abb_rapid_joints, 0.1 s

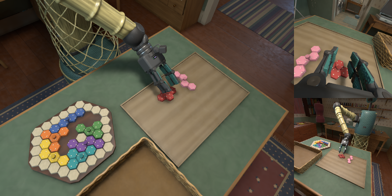R joints 114 32 37 101 22 43 118, 932 -212 84, 85 0 -53, 0 -100 0, 40. Torso joints 605. Camera 1124 -613 676, -31 43 -85, 74 67 7
MoveAbsJ [113.6,32.2,36.5,100.9,22.3,42.5,117.8], vmax, fine, tool0;
g_MoveTo 40.3;
Set_torso [604.8];

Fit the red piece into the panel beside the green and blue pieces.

MoveAbsJ [113.0,32.0,36.8,100.3,21.9,42.5,118.0], vmax, fine, tool0;
